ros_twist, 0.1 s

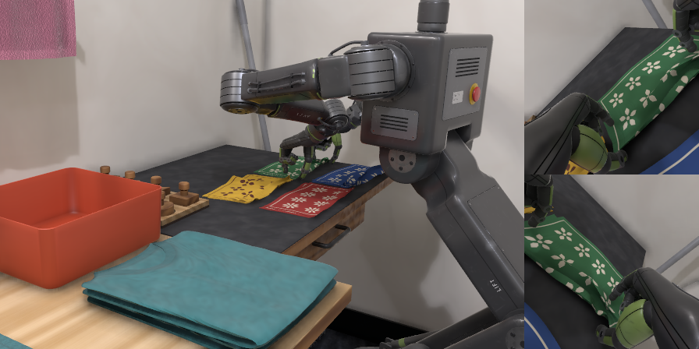R 442 -223 780, 13 3 -99, 93 35 13, 26, tips 15 18 124, 15 75 126, 6 43 74, -10 41 65, -22 39 60. L 405 -30 780, 12 2 -99, -99 -4 -12, 26, tips 15 -18 125, 15 -75 126, 7 -44 75, -10 -40 66, -21 -39 60. Base. Camera -536 1182 1201, 63 -72 -27, -75 -66 2

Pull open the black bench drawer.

right_twist: {linear: {x: -0.008, y: 0.007, z: 0.000}, angular: {x: 0.00, y: 0.00, z: 0.00}}
right_gripper: {position: 0.027}
right_thumb: {thumb_x: 0.000, thumb_y: 0.000, thumb_z: 0.000}
right_index: {index_x: 0.000, index_y: 0.000, index_z: 0.000}
right_middle: {middle_x: 0.000, middle_y: 0.000, middle_z: 0.000}
right_ring: {ring_x: 0.000, ring_y: 0.000, ring_z: 0.000}
right_little: {little_x: 0.000, little_y: 0.000, little_z: 0.000}
left_twist: {linear: {x: -0.014, y: -0.001, z: 0.000}, angular: {x: 0.00, y: 0.00, z: 0.00}}
left_gripper: {position: 0.026}
left_thumb: {thumb_x: 0.000, thumb_y: 0.000, thumb_z: 0.000}
left_index: {index_x: 0.000, index_y: 0.000, index_z: 0.000}
left_middle: {middle_x: 0.000, middle_y: 0.000, middle_z: 0.000}
left_ring: {ring_x: 0.000, ring_y: 0.000, ring_z: 0.000}
left_little: {little_x: 0.000, little_y: 0.000, little_z: 0.000}
cmd_vel: {linear: {x: 0.000, y: 0.000}, angular: {z: 0.00}}
